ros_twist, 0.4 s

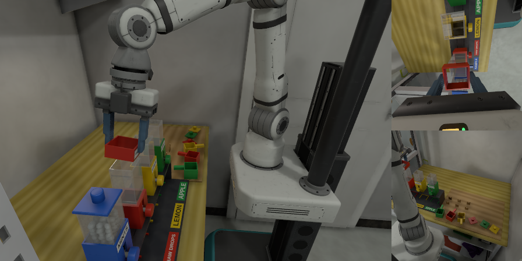R 449 323 334, 13 13 -98, -99 0 -14, 58. Base. Camera 275 688 549, 6 -90 -43, -100 -8 2

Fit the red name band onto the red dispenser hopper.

twist: {linear: {x: 0.001, y: 0.004, z: -0.034}, angular: {x: 0.00, y: 0.00, z: 0.02}}
gripper: {position: 0.052}
cmd_vel: {linear: {x: 0.000, y: 0.000}, angular: {z: 0.000}}
